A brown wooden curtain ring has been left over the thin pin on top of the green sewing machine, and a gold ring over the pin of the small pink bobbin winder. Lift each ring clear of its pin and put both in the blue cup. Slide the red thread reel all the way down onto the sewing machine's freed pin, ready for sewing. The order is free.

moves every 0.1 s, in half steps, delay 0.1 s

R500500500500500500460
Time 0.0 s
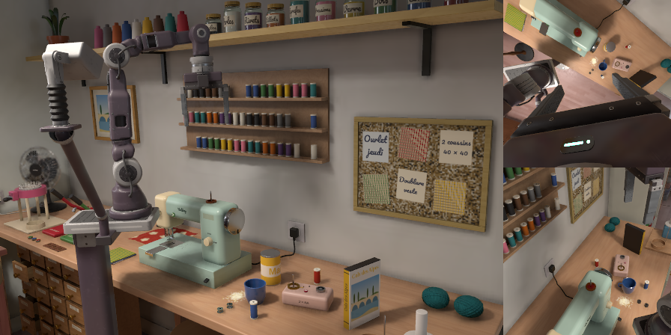C511 R464533593503600498600498509110e402481585

R499506504503502499460
R498518510507506498460
R497534520515514499500
R495550530522520498474
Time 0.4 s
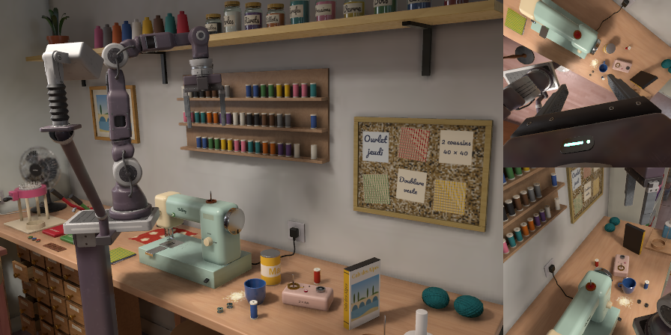C511 R464537595503600503600497504071e401481584

R494560534527524497500
R493564536529524498500
R494562538529524498500
R494562538529526498500
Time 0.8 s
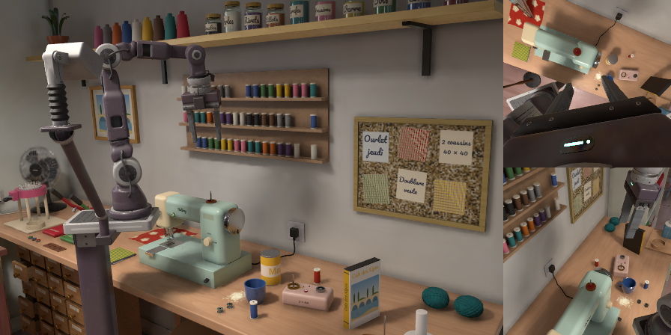C511 R463550602507597521599496486065e396481583

R495560537529526498500
R496560535529524498500
R496550528524520498500
R496538522518516498500
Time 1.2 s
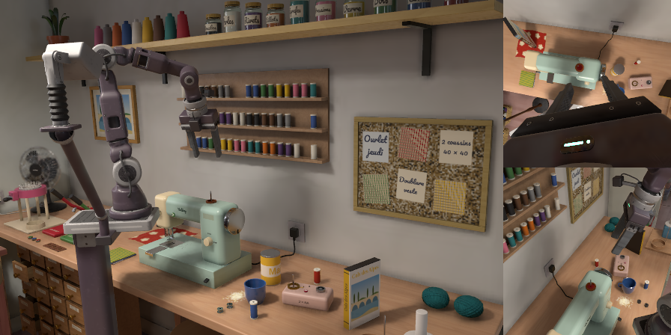C511 R462562610513591538595499469065e394481582

R498520512510510497500
hold
R500502500500500500500
R500500500
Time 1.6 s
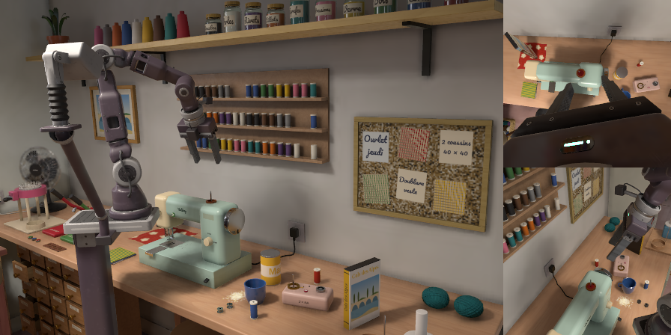C511 R461565611516590541593500464065e394481582

hold
R499502502
R499512508
R496526516
R493548530
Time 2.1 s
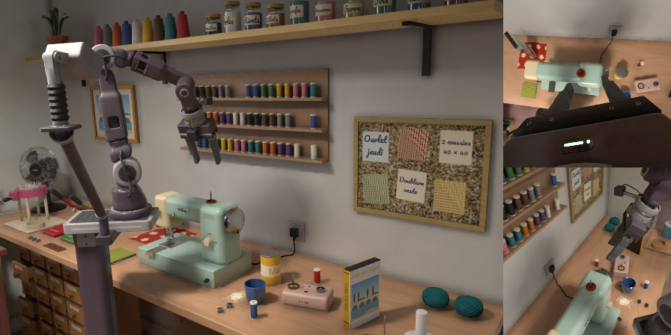C511 R461567612516590541594500465065e395481582

R491568541
R490580550
R493582549
R496574541
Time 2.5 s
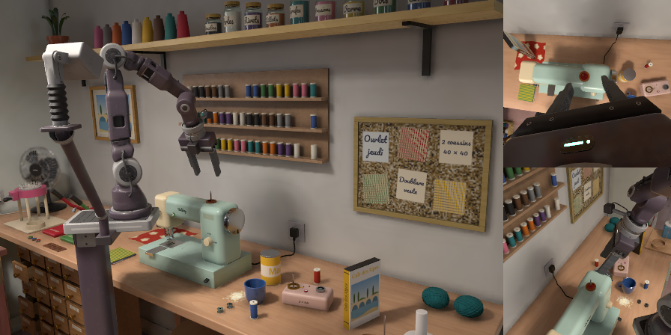C511 R460581621516590541594500465065e406481586

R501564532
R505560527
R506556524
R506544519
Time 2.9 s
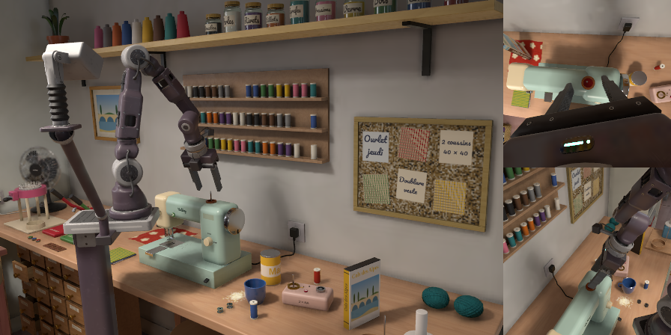C511 R460595628516590541594500465065e421483593

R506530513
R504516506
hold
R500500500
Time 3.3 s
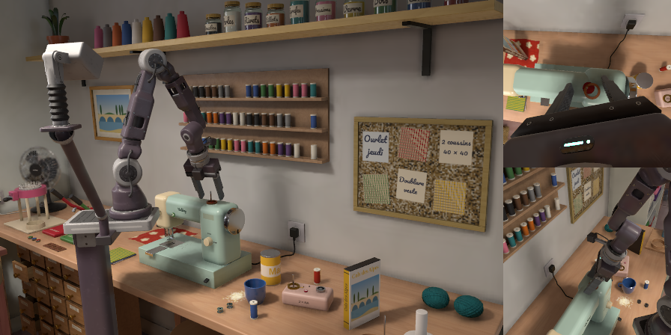C511 R461600630516590541594500465065e427485594

hold
hold
R501500496
R504502489
R504506484
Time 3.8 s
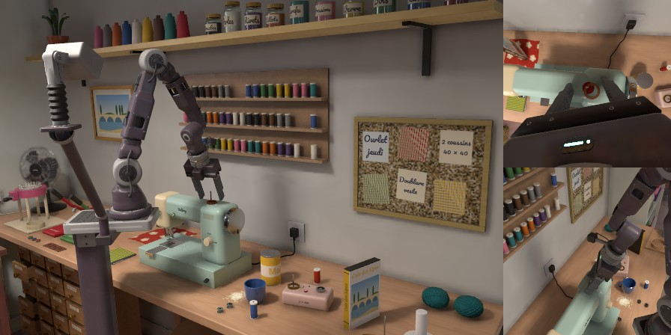C511 R461600629516590541594500465065e427485594

R502510488
R502510494
hold
hold
